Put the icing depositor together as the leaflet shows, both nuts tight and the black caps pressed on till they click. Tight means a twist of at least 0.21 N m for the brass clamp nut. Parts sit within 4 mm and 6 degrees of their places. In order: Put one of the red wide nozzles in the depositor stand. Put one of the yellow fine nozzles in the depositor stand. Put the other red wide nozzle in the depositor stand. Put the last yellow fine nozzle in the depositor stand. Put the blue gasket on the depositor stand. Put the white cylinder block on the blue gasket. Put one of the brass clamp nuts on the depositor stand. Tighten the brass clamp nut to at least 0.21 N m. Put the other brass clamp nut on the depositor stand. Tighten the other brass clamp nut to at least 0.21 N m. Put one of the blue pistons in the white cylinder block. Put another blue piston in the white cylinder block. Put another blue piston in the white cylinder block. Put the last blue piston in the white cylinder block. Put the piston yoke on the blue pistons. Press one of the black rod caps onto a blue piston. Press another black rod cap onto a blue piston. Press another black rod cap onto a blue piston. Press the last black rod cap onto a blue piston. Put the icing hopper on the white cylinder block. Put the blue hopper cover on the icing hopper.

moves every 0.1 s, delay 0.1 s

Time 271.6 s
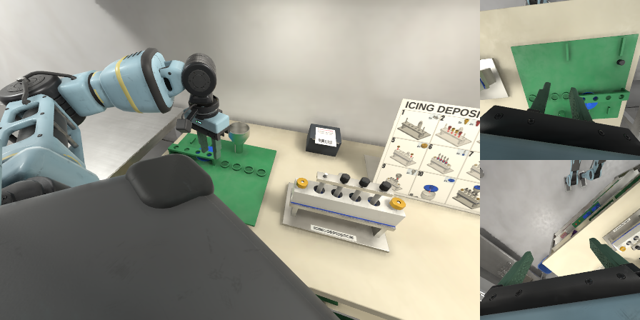C542 R608530219499600501433499575110e591491145 L477592354500600500420500560037e402546336 E548543

L450508516e473521470
L451510516e476518471
L451515515e479516470
L453518515500500501503e482513473
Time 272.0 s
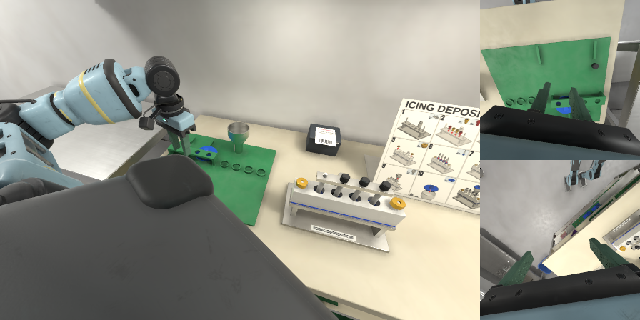C542 R608529218499600501433499575110e590491145 L454595361500600500420500560037e389555323 E548543

L456524514e484511475
L460530513501499500495e488509478
L469535510e491506483
L479537507500500501500e494504489
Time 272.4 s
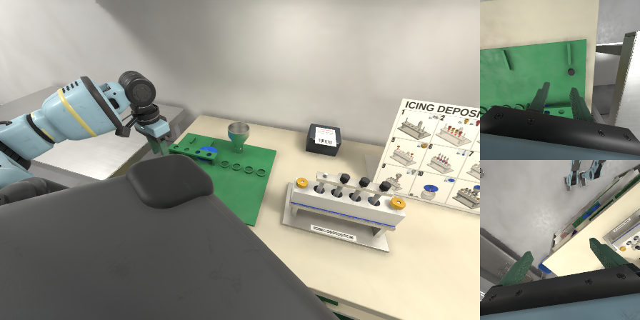C542 R608530219499600501433499575110e591491145 L435606368500600500420500560040e382561311 E548543

L489531504500500501505e498502496
L496522501e499502498
L499511500
L500503500500500500515
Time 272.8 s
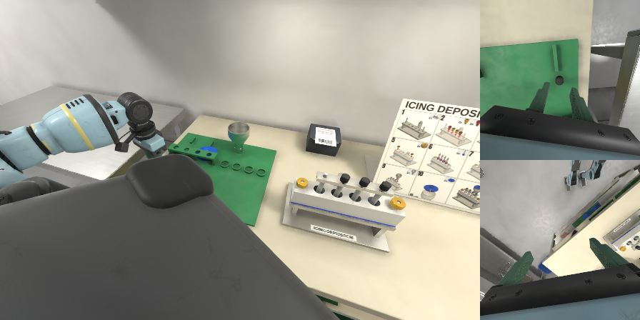C542 R608530219499600501433499575110e591491145 L429620369499600500420500559035e381562309 E548543

hold
L500500500500500500492
hold
hold
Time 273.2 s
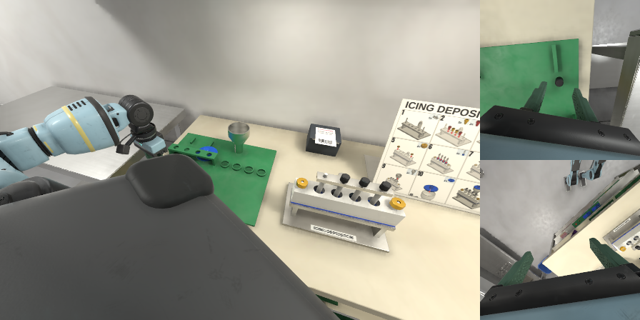C542 R608530219499600501433499575110e591491145 L429621370499600500420500559048e381562309 E548543

hold
L501506500
L501513499500500499500
L501516500
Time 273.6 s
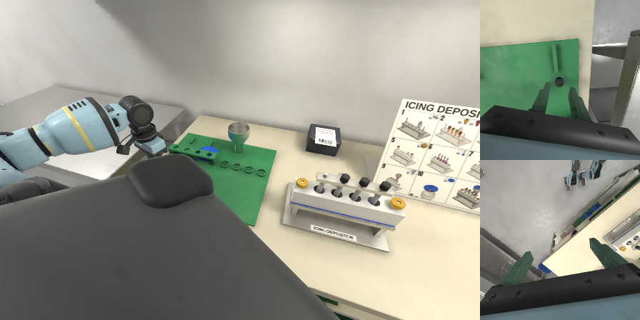C542 R608530219499600501433499575110e591491145 L429622369499600500420500559035e381562309 E548543

L500515500
L500513500
L500512500
hold
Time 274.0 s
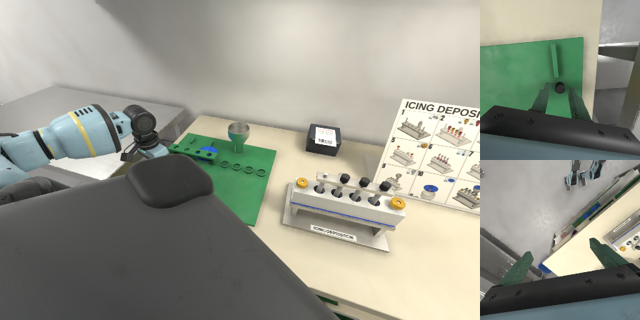C542 R608530219499600501433499575110e591491145 L429628369500600500420500559035e381562309 E548543

L500502500
hold
L500500499500500500474
hold
L500500500
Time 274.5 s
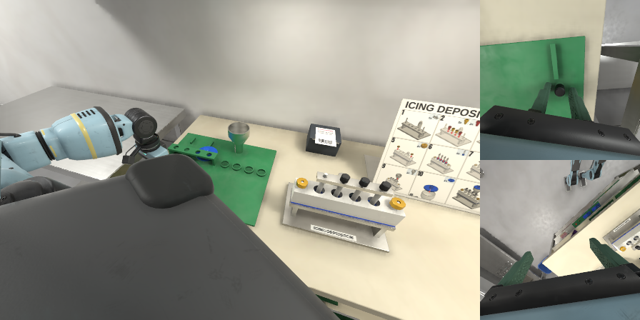C542 R608530219499600501433499575110e591491145 L429630369500600500420500559035e381562310 E548543

hold
hold
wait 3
L500488500e499504496
L500475500
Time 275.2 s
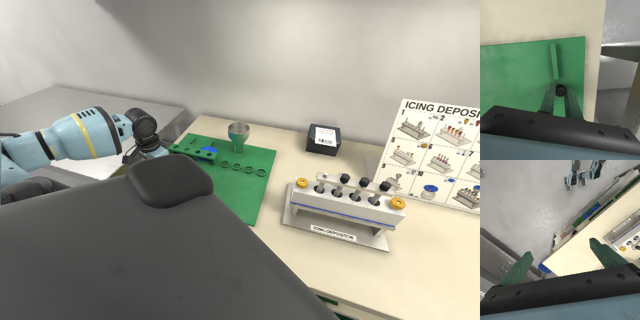C542 R608530219499600501433499575110e591491145 L429630369500600500420500559018e381562310 E548543

L500464500
L501457499e499497499
L507453497e502497504
L515454495e505496510
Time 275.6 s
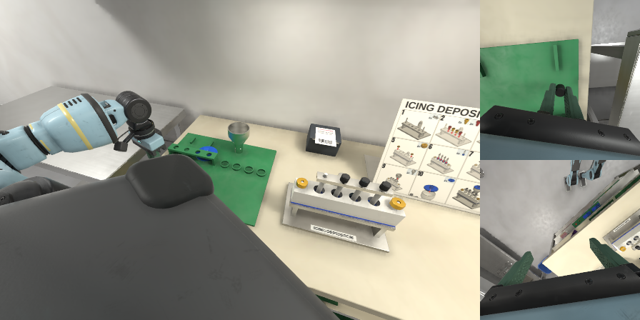C542 R608530219499600501433499575110e591491145 L429615369500600500420500559018e380561308 E548543

L527462492
L538470489e510483521
L544479487e512483523
L547484485500500500500e517487526
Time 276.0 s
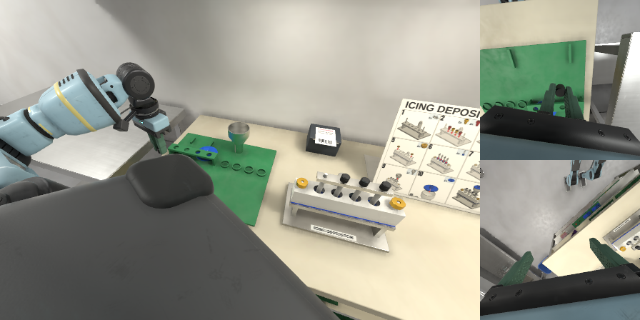C542 R608530219499600501433499575110e591491145 L441598366500600500420500559018e384558315 E548543

L549488485e521488529
L550488485e524486529
L549491485e527485530
L549493485500501499500
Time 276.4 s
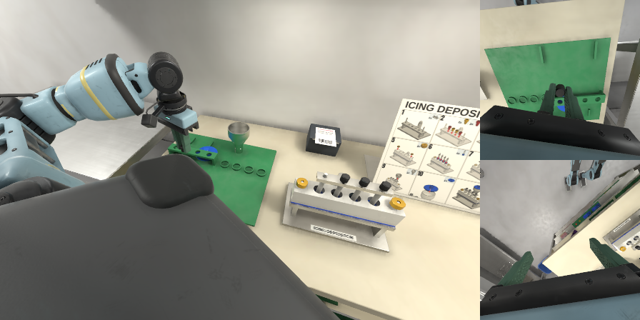C542 R608530219499600501433499575110e591491145 L465591358500600500419499559018e396549331 E548543

L549493485
L550493484
L549493485
L550493485
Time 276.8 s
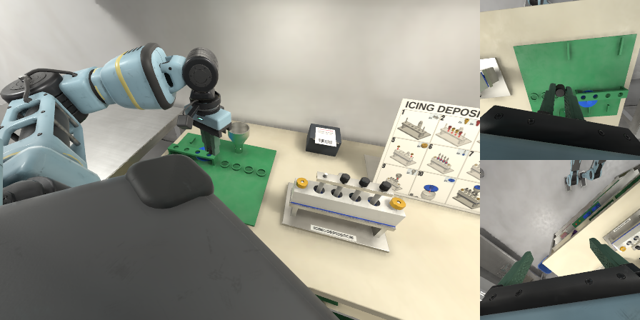C542 R608530218499600501433499575110e590491145 L484588352500600501420500560018e407544340 E548543

L549493485e547480519
L549493485
L549492485
L549494484
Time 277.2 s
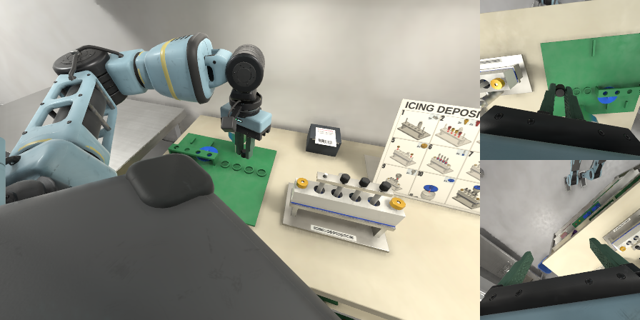C542 R608530219499600501433499575110e591491145 L506586346500600501420500560018e429536350 E548543

L550493485
L549494485e551488502
L549494484e551487498
L549495484e551490495
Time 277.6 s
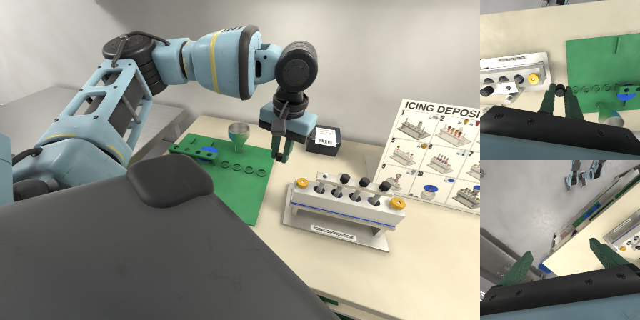C542 R608530219499600500433499575110e591491145 L531582337500600500420500560018e457529352 E548543

L546497486e546495493
L541502487e542497491
L530504491e531498492
L518508495e518503496
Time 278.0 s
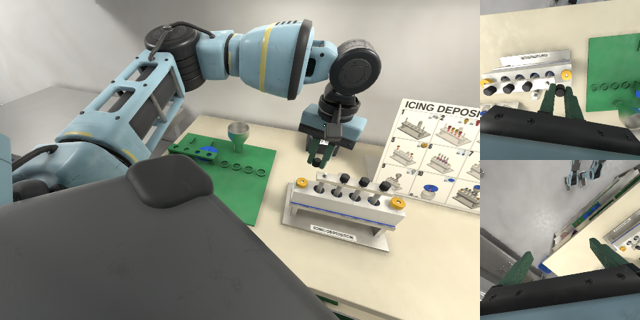C542 R608530219499600501433499575110e590491145 L548581332500600500420499560018e473527349 E548543

L508506498
L502501499500501500500
hold
L500500500500500500500
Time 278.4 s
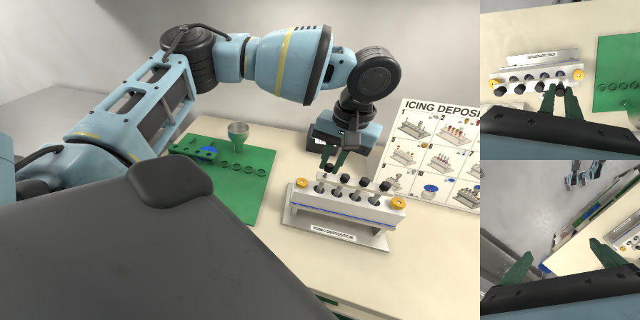C542 R608529218499600501433499575110e590491145 L553583330500600501420500560018e478528348 E548543

L500501501
L499504500
L499508500499500501500
L499508500
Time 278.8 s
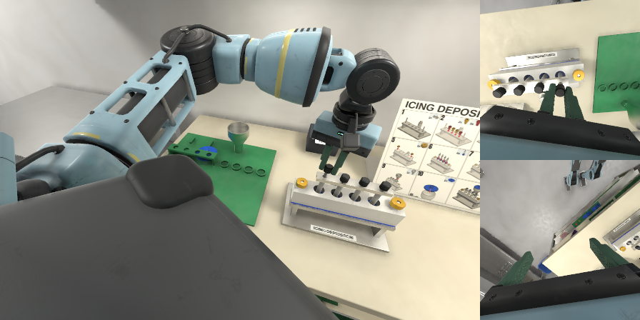C542 R608530218499600501433499575110e590491145 L553585330500600500420500560018e477528348 E548543

L500506500
L500505500
L500505500
L500504500
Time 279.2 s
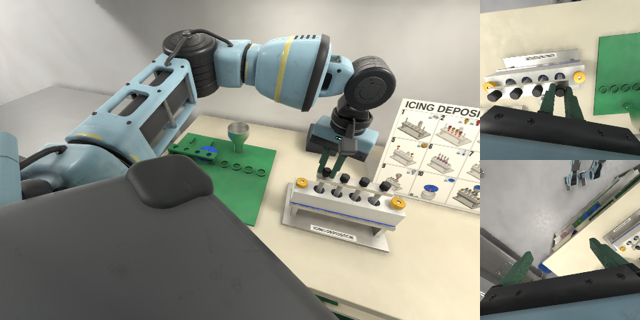C542 R608530218499600501433499575110e590491145 L553587330499600500420499560018e478530349 E548543

hold
hold
hold
L500502500
L500504500
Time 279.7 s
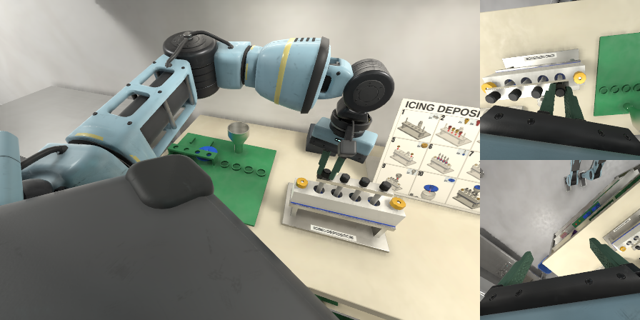C542 R608530218499600501433499575110e590491145 L553588330499600500420499560018e478530349 E548543

L500506500
L500506500
hold
hold
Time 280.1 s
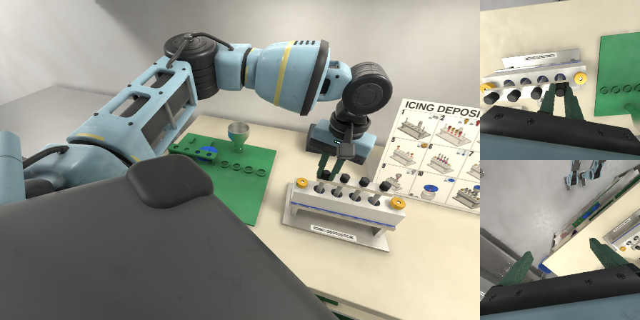C542 R608530218499600501433499575110e591491145 L553589330500600500420500560018e478531349 E548543

L500502500
L499500500
L499497500
L500494500
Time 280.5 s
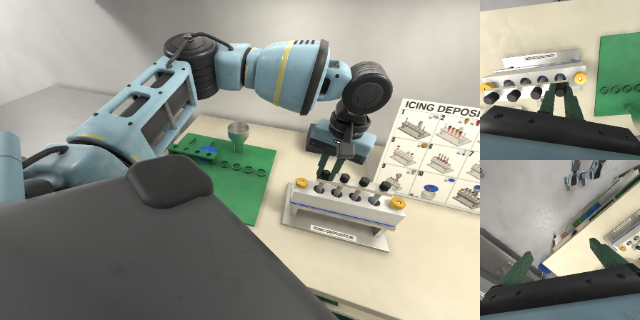C542 R608530218499600500433499575110e590491145 L553589330499600500420500560018e478531349 E548543

hold
L500498499
hold
hold
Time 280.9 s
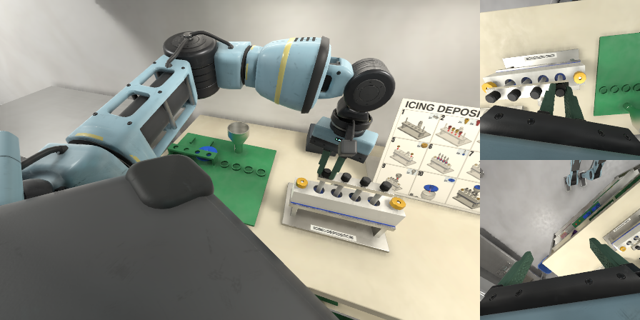C542 R608530218499600501433499575110e590491145 L553588330499600500420499560018e478530349 E548543

L500502500
L500505500
L499505500
hold
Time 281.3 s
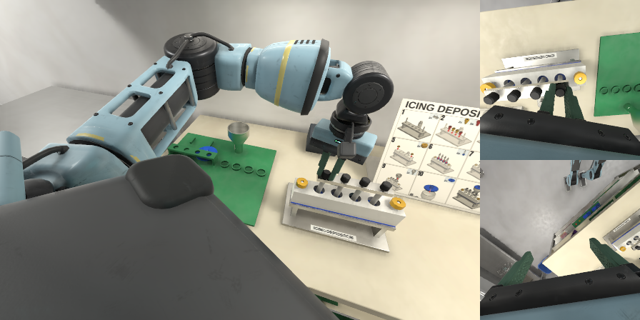C542 R608530218499600501433499575110e590491145 L553589330499600500420499560018e478531349 E548543

hold
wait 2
L500501500500500500515
L500501500500500500513
L500500500
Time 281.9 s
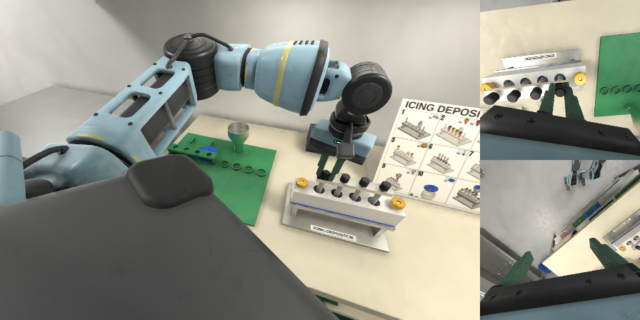C542 R608530218499600501433499575110e590491145 L553589330500600500420500560026e478531349 E548543

hold
hold
hold
L500488500
L499477502500500500506
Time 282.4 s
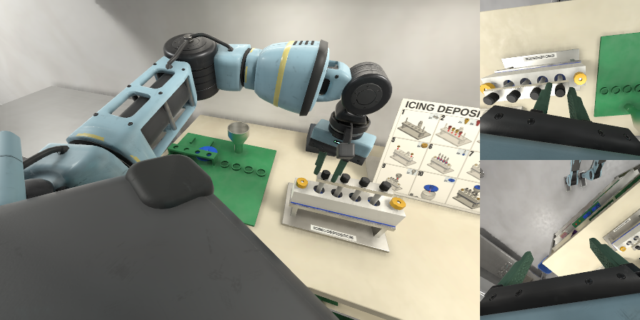C542 R608530218499600501433499575110e590491145 L553589330499600500420500560031e478531349 E548543

L492475511e490487500
L484480521500500500509
L476491532
L471502540500500500510
